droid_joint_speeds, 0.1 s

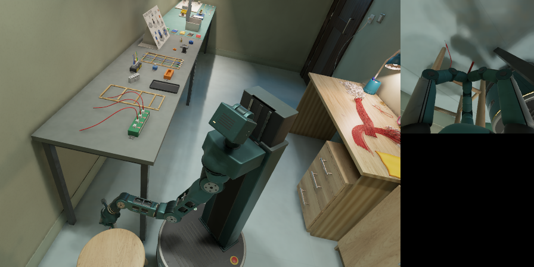R joints 46 18 77 15 -57 156, 420 -323 302, 0 0 -100, -89 45 0, 2, tips 0 -9 137, 9 5 137, -8 5 137. Torso joints 227. Base. Camera 619 427 1620, -54 -56 -62, -79 58 16

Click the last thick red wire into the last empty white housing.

[-0.01, -0.01, 0.02, -0.01, -0.01, 0.02, 1.00, 0.000, 0.000, 0.000, 0.000, 0.000, 0.000, 0.000, 0.000, 0.000, 0.091, 0.000, 0.000, 0.00]
